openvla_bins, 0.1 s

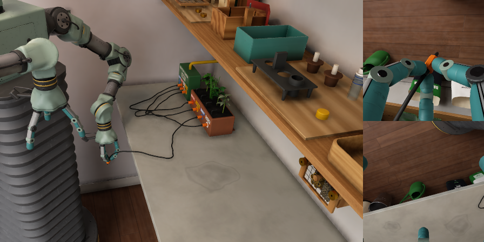R -373 29 1014, -7 83 56, 51 -45 73, 142, tips 0 -82 147, 71 41 147, -71 41 147. L -324 170 1563, 5 92 39, -70 -24 67, 10, tips 0 21 147, 9 0 143, -9 0 143. Base. Camera 1765, 7 -83 -56

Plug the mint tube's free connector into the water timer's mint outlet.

128 128 128 128 128 128 255 128 128 128 128 128 128 128 128 128 127 114 122 138 129 138 20 128 128 128 128 128 128 128 128 128 128 128 128
